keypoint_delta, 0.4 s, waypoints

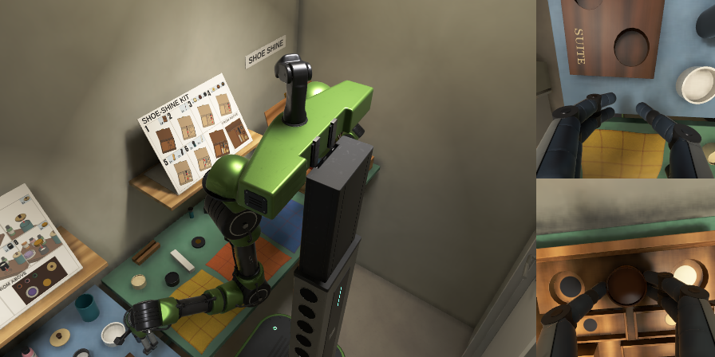R 385 1360 1747, 15 97 19, 79 0 -61, 47, tips 0 -32 145, 12 32 146, -12 32 146. L -391 1298 689, -2 100 -4, -77 1 64, 27, tips 0 23 145, 12 -21 146, -12 -22 147. Base. Camera 2240, 0 66 75, 100 0 0

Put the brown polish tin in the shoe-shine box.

R500500500492500507508500494t500493500i500507500m500507500 L500500500503500497497500503t500500500i500500500m500501500 B500500500
